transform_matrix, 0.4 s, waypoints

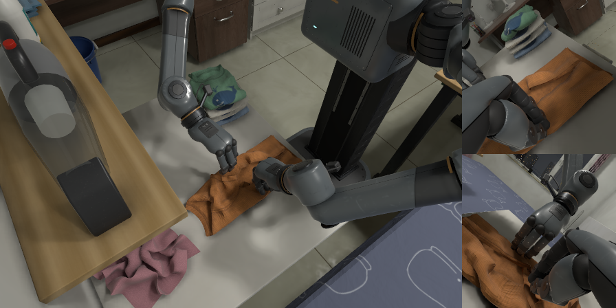R 504 47 798, -6 31 -95, -17 93 31, 0, tips 16 43 123, 24 51 125, 6 51 125, -13 51 121. L 439 148 759, -2 -1 -100, -4 100 -1, 0, tips 15 -44 122, 24 -51 125, 6 -51 124, -13 -47 121. Base. Camera 768 425 1496, -33 -47 -82, -81 58 0
right matrix: -0.983 -0.172 -0.061 0.504 -0.183 0.934 0.306 0.047 0.004 0.312 -0.950 0.798; gripper: 0.000; thumb: 0.016 0.043 0.123; index: 0.024 0.051 0.125; middle: 0.006 0.051 0.125; ring: -0.013 0.051 0.121
left matrix: -0.999 -0.040 -0.020 0.439 -0.040 0.999 -0.012 0.148 0.020 -0.011 -1.000 0.759; gripper: 0.000; thumb: 0.015 -0.044 0.122; index: 0.024 -0.051 0.125; middle: 0.006 -0.051 0.124; ring: -0.013 -0.047 0.121
base: 0.000 0.000 0.000

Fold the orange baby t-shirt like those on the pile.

right matrix: -0.983 -0.172 -0.061 0.505 -0.183 0.934 0.306 0.047 0.004 0.312 -0.950 0.798; thumb: 0.017 0.043 0.122; index: 0.024 0.051 0.124; middle: 0.006 0.051 0.123; ring: -0.013 0.052 0.121
left matrix: -0.999 -0.040 -0.020 0.440 -0.040 0.999 -0.011 0.148 0.021 -0.011 -1.000 0.758; thumb: 0.019 -0.059 0.117; index: 0.023 -0.042 0.120; middle: 0.006 -0.048 0.122
base: -0.014 0.000 0.000
